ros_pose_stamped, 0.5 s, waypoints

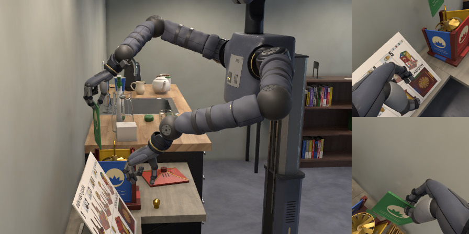R 635 -112 375, 6 -1 -100, 100 6 6, 0, tips 15 38 124, 24 53 125, 7 53 125, -10 43 56, -22 41 51. L 521 250 203, -7 -12 -99, -87 50 0, 44, tips 15 -17 124, 23 -76 126, 6 -77 126, -10 -40 66, -22 -39 59. Base. Camera 771 1583 735, -25 -94 -23, -97 26 1
right_pose: {position: {x: 0.6346, y: -0.1115, z: 0.3753}, orientation: {x: 0.684, y: 0.729, z: 0.018, w: 0.025}}
right_gripper: {position: 0.0000}
right_thumb: {thumb_x: 0.0148, thumb_y: 0.0379, thumb_z: 0.1237}
right_index: {index_x: 0.0236, index_y: 0.0526, index_z: 0.1255}
right_middle: {middle_x: 0.0069, middle_y: 0.0529, middle_z: 0.1253}
right_ring: {ring_x: -0.0101, ring_y: 0.0432, ring_z: 0.0556}
right_little: {little_x: -0.0217, little_y: 0.0413, little_z: 0.0507}
left_pose: {position: {x: 0.5212, y: 0.2502, z: 0.2031}, orientation: {x: 0.500, y: -0.863, z: 0.035, w: 0.058}}
left_gripper: {position: 0.0438}
left_thumb: {thumb_x: 0.0152, thumb_y: -0.0173, thumb_z: 0.1245}
left_index: {index_x: 0.0234, index_y: -0.0757, index_z: 0.1257}
left_middle: {middle_x: 0.0063, middle_y: -0.0766, middle_z: 0.1257}
left_ring: {ring_x: -0.0100, ring_y: -0.0404, ring_z: 0.0657}
left_little: {little_x: -0.0217, little_y: -0.0388, little_z: 0.0595}
base: {forward: 0.0000, left: 0.0000, turn_left: 0.000}

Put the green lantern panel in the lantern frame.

right_pose: {position: {x: 0.6420, y: -0.0688, z: 0.3622}, orientation: {x: 0.753, y: 0.657, z: 0.021, w: 0.026}}
right_thumb: {thumb_x: 0.0167, thumb_y: 0.0545, thumb_z: 0.1174}
right_index: {index_x: 0.0216, index_y: 0.0447, index_z: 0.1219}
right_middle: {middle_x: 0.0052, middle_y: 0.0449, middle_z: 0.1207}
right_ring: {ring_x: -0.0104, ring_y: 0.0426, ring_z: 0.0557}
right_little: {little_x: -0.0213, little_y: 0.0413, little_z: 0.0507}
left_pose: {position: {x: 0.5210, y: 0.2503, z: 0.2032}, orientation: {x: 0.500, y: -0.863, z: 0.036, w: 0.059}}
left_gripper: {position: 0.0436}
left_thumb: {thumb_x: 0.0153, thumb_y: -0.0169, thumb_z: 0.1245}
left_index: {index_x: 0.0234, index_y: -0.0757, index_z: 0.1258}
left_middle: {middle_x: 0.0063, middle_y: -0.0764, middle_z: 0.1257}
left_ring: {ring_x: -0.0101, ring_y: -0.0410, ring_z: 0.0648}
left_little: {little_x: -0.0214, little_y: -0.0388, little_z: 0.0595}
base: {forward: -0.0001, left: 0.0000, turn_left: -0.001}
